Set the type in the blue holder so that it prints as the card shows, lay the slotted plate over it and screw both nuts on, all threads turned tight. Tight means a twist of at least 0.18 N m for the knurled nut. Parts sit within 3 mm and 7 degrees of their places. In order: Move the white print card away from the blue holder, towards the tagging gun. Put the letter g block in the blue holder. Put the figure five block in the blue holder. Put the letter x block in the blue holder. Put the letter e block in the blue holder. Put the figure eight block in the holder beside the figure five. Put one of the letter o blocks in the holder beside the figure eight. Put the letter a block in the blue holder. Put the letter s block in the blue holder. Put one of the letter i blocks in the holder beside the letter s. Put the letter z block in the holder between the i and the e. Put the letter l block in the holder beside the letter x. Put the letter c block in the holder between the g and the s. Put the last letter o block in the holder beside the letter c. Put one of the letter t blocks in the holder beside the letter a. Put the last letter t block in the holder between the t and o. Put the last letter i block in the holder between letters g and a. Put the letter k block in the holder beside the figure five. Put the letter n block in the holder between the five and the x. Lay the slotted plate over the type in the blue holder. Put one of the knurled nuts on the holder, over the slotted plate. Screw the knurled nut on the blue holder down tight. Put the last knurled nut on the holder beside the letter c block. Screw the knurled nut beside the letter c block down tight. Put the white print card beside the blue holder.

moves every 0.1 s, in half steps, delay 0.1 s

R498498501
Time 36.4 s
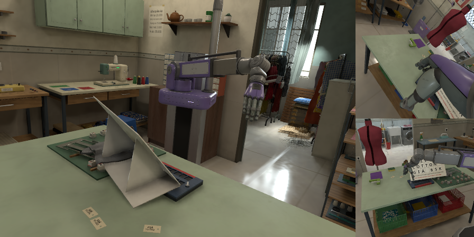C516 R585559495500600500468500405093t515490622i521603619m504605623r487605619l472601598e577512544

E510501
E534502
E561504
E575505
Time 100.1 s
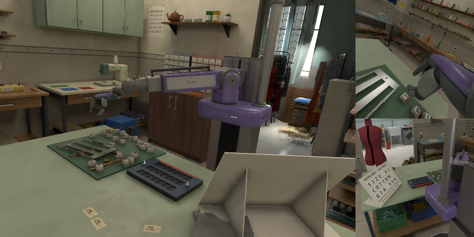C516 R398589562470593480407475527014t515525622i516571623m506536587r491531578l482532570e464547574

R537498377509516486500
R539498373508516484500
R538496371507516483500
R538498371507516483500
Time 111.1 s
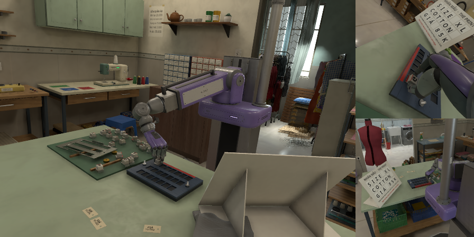C516 R489619498500600500577500436005t515529622i516566623m506533576r492529569l483531560e485562527

Rt500496500i500503500m500501504r500500503l500500502
Rm500500506l499501504
Rm500501506l500501508
Ri499501500m500501505r499501503l500501506
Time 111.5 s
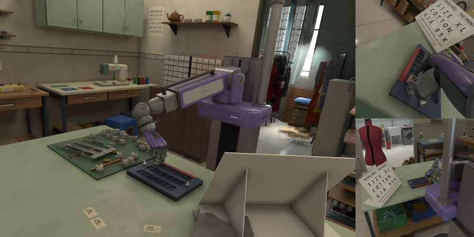C516 R489619498500600500577500436011t515525622i516569623m507533580r492529571l482532563e485562527

R498498501r499502506l500500503
R498496501m500501503r499501503l500501502
R501492502m500501503r500501503l500501502
R501488502m500501502l500501503
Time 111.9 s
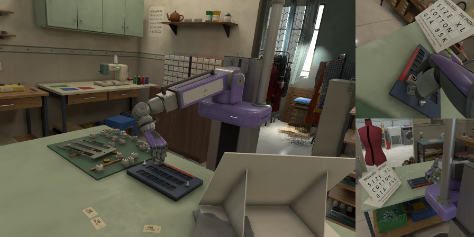C516 R489619498500600500577500436012t515525622i515570623m507535584r491531576l482532568e485562527

R500478500m500501502
R500466500
R496456501
R489454498500502500500
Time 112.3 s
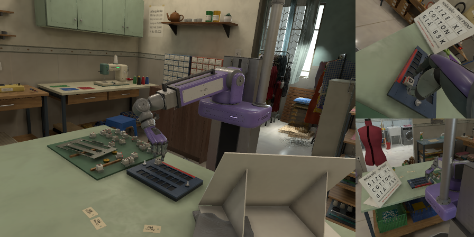C516 R489613498500600500577500436013t515525622i515570623m507536587r492531578l482533570e485558527

R465452489500504500500
R436454480500506500500
R406466469500510500500
R390482464500512500500
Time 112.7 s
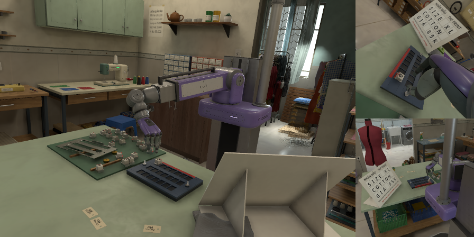C516 R479604495500600500575500434013t515525622i515570623m507536587r492531578l482533570e479550525

R380494461500514500500
R378498458500514500500
R376500459498514501500
R377500460498514501500
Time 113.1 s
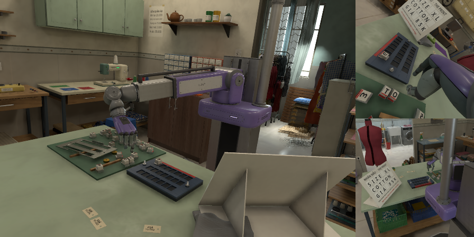C516 R454602486501600501568500427013t515525622i515570623m507536587r492531578l482533570e457549518

R384508463498512501500
R399522467498510501500
R428534476500508503500
R461540487
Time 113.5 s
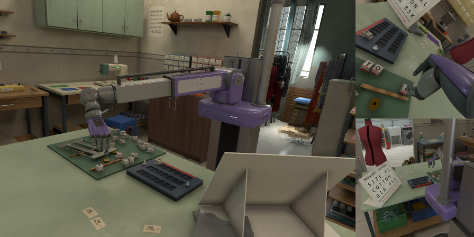C516 R432605479501600500562500422013t515525622i515570623m507536587r492531578l482533570e435551511

R488532497
R498514501498502501500
hold
hold
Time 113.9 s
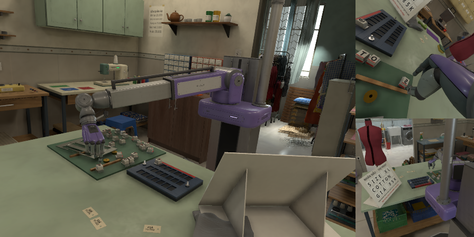C516 R428611478500600500561500421013t515525622i515570623m507536587r492531578l482533570e430557509

hold
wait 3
R507514503
R511530505
R510538503
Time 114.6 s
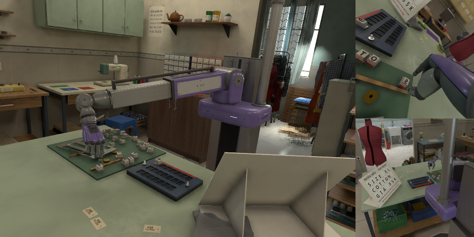C516 R429612478500600500561500420013t515525622i515570623m507536587r492531578l482533570e431558510

R504534502
R501528502
R501520502
R501510502
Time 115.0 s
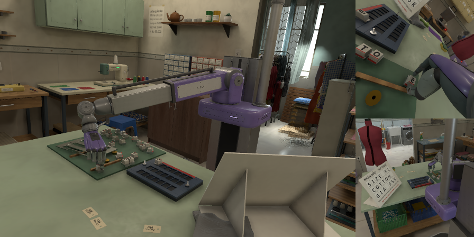C516 R430619478500600500561500420013t515525622i515570623m507536587r492531578l482533570e432564510

hold
hold
Rt500502500
Rt500505500i500497500
Rt500505500
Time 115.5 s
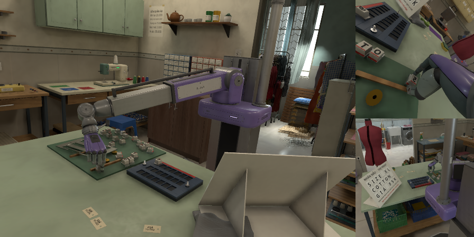C516 R430621478500600500561500420012t515526622i515570623m507536587r492531578l482533570e432566510

Rt500505500i500496500
Rt500504500i501495500
Rt500501500i500499500
Rt501505498i501495499m500500498r500499498l501499499
Rt501506498i501494499m500498496r500499496l501499497
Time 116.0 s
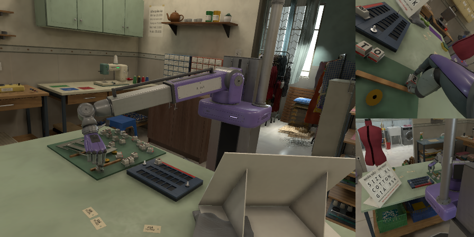C516 R430621478500600500561500420006t515530622i515566623m507536587r492531578l482533570e432565510

R501496502t501507498m500498496l501499496
R501478502m500498496r500499496l501499496
R501456502m500498496r500499496l501499496
R501426502m500499496r500499496l501500496
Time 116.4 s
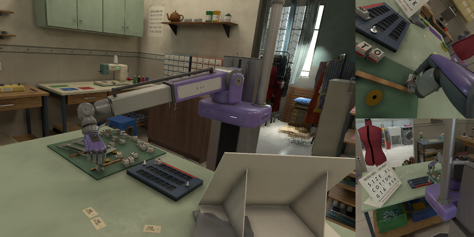C516 R430620478500600500561500420004t515531622i516565623m507534583r492530574l482531566e432564510

R501406502m500499496r500499496
R501398502
R500410500m500500497r500500497
R500444500
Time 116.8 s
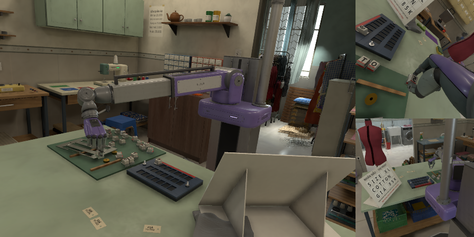C516 R430602478500600500561500420003t515531622i516565623m507533578r492529570l483531562e432549510

hold
R501496502
hold
hold
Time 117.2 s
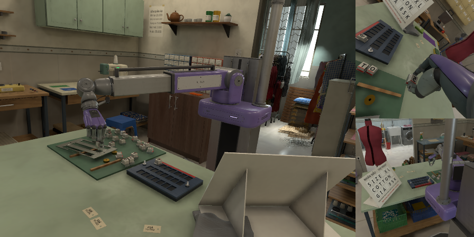C516 R430595478500600500561500420003t515531622i516565623m507533576r492529569l483531561e432543510

B497499498
B487496493
B473492486
B461488479
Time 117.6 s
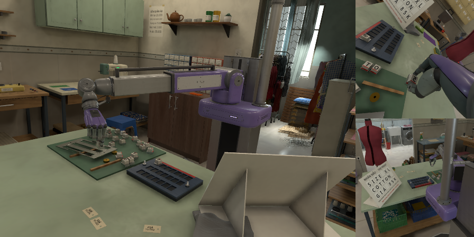C516 R429596484500600500559500420003t515531622i516565623m507533576r492529569l483531561e432543514

B451485474
B446483471
B444483470
B447484472
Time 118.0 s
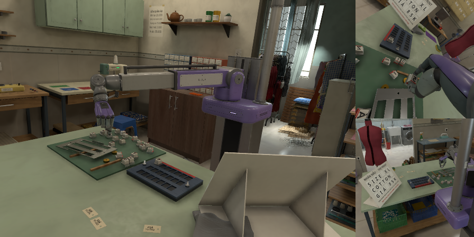C516 R429595518500600500553500415003t515531622i516565623m507533576r492529569l483531561e434543545

B452486475
B462488480
B475492486
B489496493
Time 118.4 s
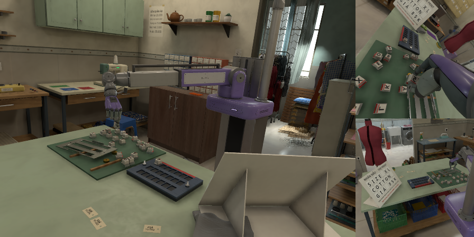C516 R431595547500600500547500412003t515531622i516565623m507533576r492529569l483531561e437543576

hold
hold
hold
hold
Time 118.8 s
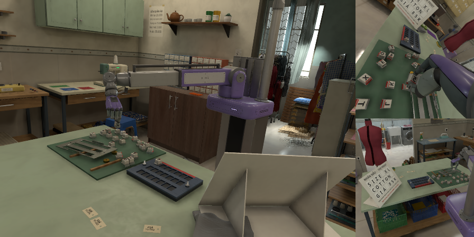C516 R430596549500600500546500411003t515531622i516565623m507533576r492529569l483531561e438543580

hold
hold
R518498487500506500500
R536498471500514500500
R560498453500522500500
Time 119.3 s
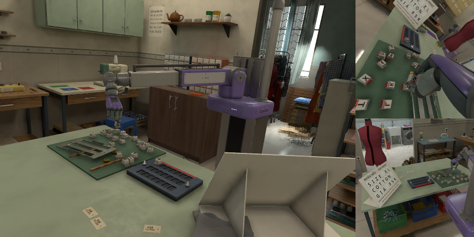C516 R431595548500600500545500411003t515531622i516565623m507533576r492529569l483531561e439543580

R574498441500528500500
R588496430500532500500
R595496422499536501500
R599498418499538501500
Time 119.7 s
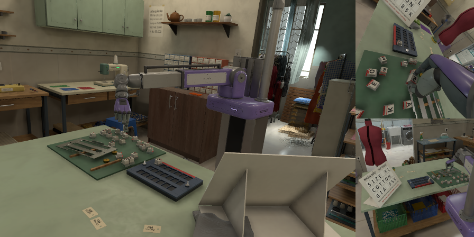C516 R446595536500600501527501404003t515531622i516565623m507533576r492529569l483531561e457543572

R599498418499538501500
R598496419497538500500
R598496419497538500500
R598498419500538500500
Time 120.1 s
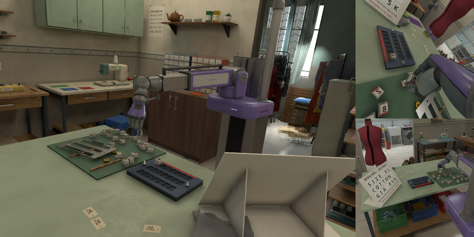C516 R466595519500600501500501400003t515531622i516565623m507533576r492529569l483531561e483543561

R599498418500538500500
R599498418497538500500
R598498419497538500500
R598500419499538501500
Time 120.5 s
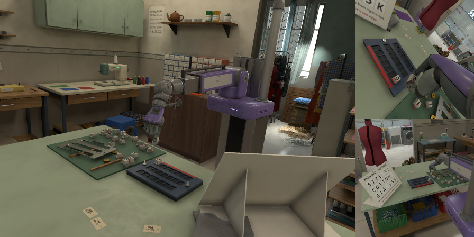C516 R486595502500600501472501404003t515531622i516565623m507533576r492529569l483531561e508543547

R597506421500536500500
R592524425499536499500
R585544430497534500500
R564562445497526500500
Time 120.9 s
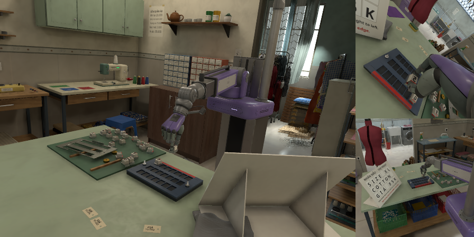C516 R506598485500600501448501415003t515531622i516565623m507533576r492529569l483531561e530545532

R542570465499516499500
R520564486
R507548498500502500500
R500524503
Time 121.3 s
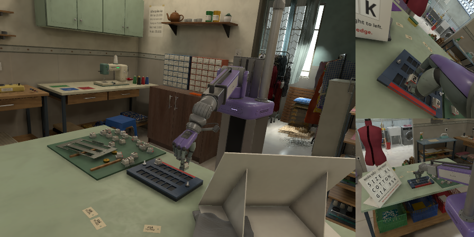C516 R516612476500600500437500422003t515531622i516565623m507533576r492529569l483531561e540556523

R500506503
hold
hold
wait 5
R499498504
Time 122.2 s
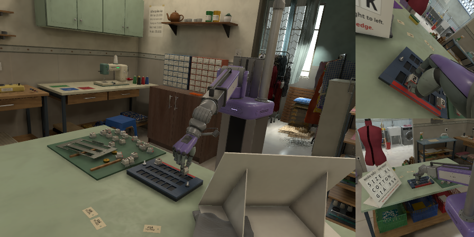C516 R517615476500600500437500422003t515531622i516565623m507533576r492529569l483531561e541559523

hold
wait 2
R499498501
R497500500
R497504500
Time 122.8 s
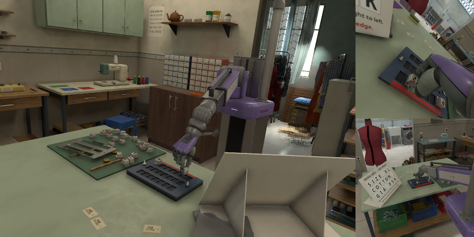C516 R516615476500600500437500422003t515531622i516565623m507533576r492529569l483531561e540559523

R499508501
R500508503
R500506503
R499506501
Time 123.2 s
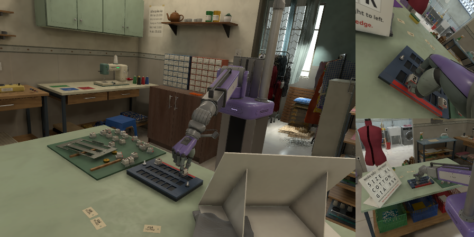C516 R516617476500600500437500422003t515531622i516565623m507533576r492529569l483531561e540561523

R499506501
R500506503
R500504503
R500502503t501505499i500493499m500500499r500500498
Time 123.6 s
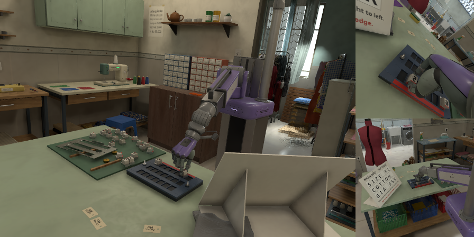C516 R516619476500600500437500422003t515531622i516566623m507533576r492529569l483531561e540562523

hold
hold
hold
Rt501504499i501496499
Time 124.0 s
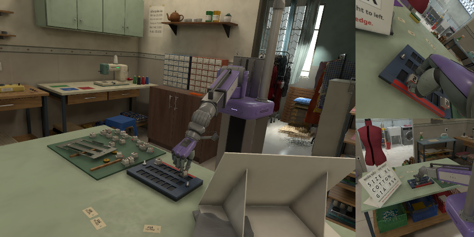C516 R516619476500600500437500422003t516531622i515565623m507533575r492529569l483531561e540562523

Rt500501500i500499500r500500499
Rt500499500i500501500r499500500
Rr499500500
Rt500499500r500500499
Rt500498500i500501500r500500499
Rt500497500i500503500
Rt500495500i500505500m500501503r500500502l500500502
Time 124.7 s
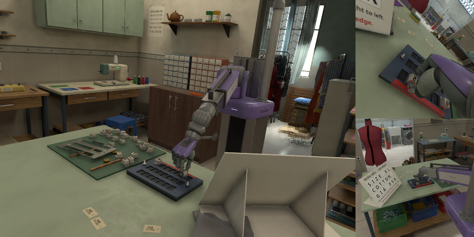C516 R516619476500600500437500422005t515530622i515567623m507533575r492529569l483531561e540562523

Rm500502507r500501503l499501504
Ri500501500m500502507r499502505l500501507
Rm499502507r499502504l500501506
Rr500501503
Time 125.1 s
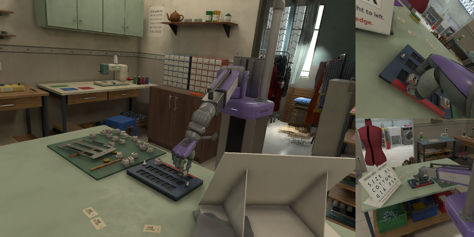C516 R516619476500600500437500422013t515525622i515572623m507535581r492530573l482532565e540562523

Rr500500502l500500503
R500496503m500501502
Rr500500502
Rr500500501l500501501
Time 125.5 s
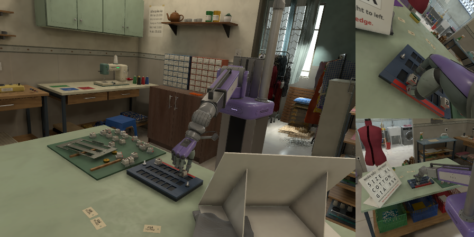C516 R516619476500600500437500422013t515525622i515571623m506536586r491531577l482532569e540562523

R499496501
R499490501
R499482501
R501470501l501500501
R500460503500502500500
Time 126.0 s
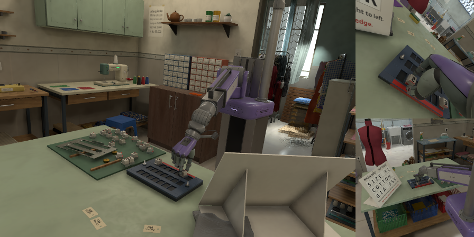C516 R516617476500600500437500422014t515525622i515571623m506536586r491531578l481533570e540561523

R494454509500504500500
R488452519500510500500
R472452540500524500500
R457456564500540500500
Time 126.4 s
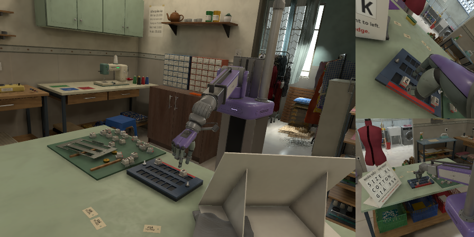C516 R515608478500600500434500424014t515525622i515571623m506536586r491531578l482532571e540553524

R443470587500554500500
R433488600500562500500
R428496606501566501500
R427498607501566501500
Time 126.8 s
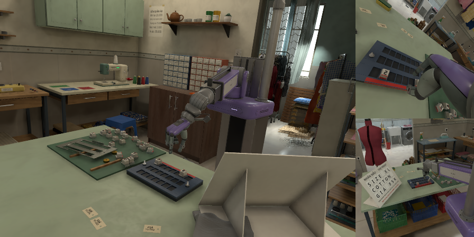C516 R504602494501600500412501452014t515525622i515571623m506536586r491531578l482532571e537548533

R428500606501566501500
R427500607501566501500
R428500606501566501500
R428500606503566500500
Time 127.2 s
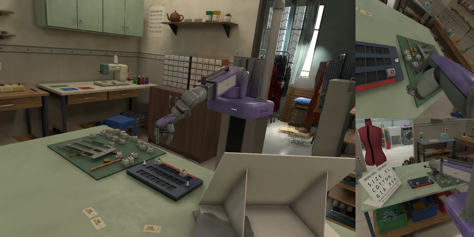C516 R489602515501600499400501496014t515525622i515571623m506536586r491531578l482532571e530548542

R428500606503566500500
R427498607503568500500
R428498606501566501500
R427500607503566503500
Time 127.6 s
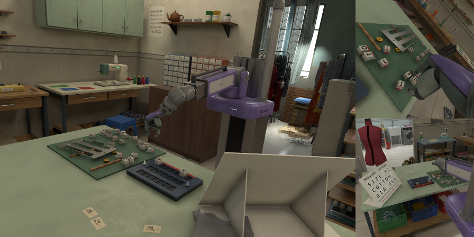C516 R474602537501600499409501542014t515525622i515571623m506536586r491531578l482532571e517548548

R427500607504566501500
R429502604503566500500
R438514590503558500500
R449530573503546500500
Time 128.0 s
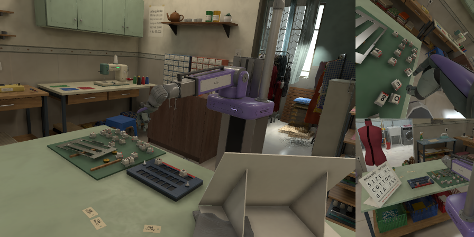C516 R460603559500600499438501579014t515525622i515571623m506536586r491531578l482532571e498549556

R468538547501530501500
R486538523501514501500
R496524507
hold
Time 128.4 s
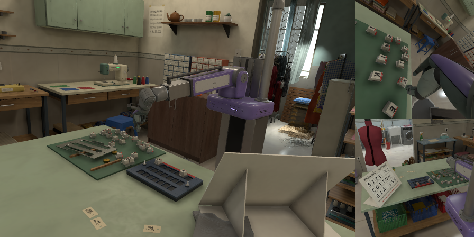C516 R452610569500600500458500591014t515525622i515571623m506537586r491531578l482532571e488555560

R500500503
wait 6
R503500500
hold
hold
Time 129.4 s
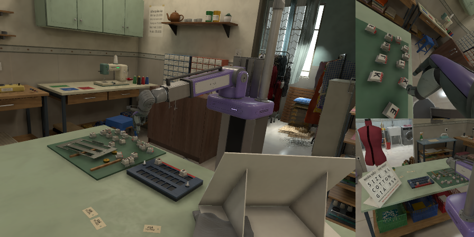C516 R452611569500600500458500591014t515525622i515571623m506537586r491531578l482532571e487556560

hold
R494514500
R490530499
R492538500
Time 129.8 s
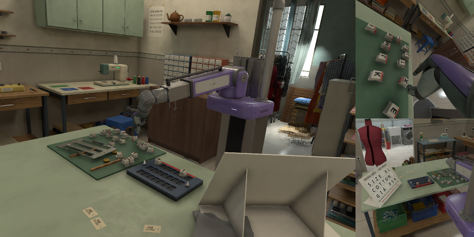C516 R452612569500600500458500591014t515525622i515571623m506537586r491531578l482532571e487557560

R497534500
R500528500
R500520500
R501510501
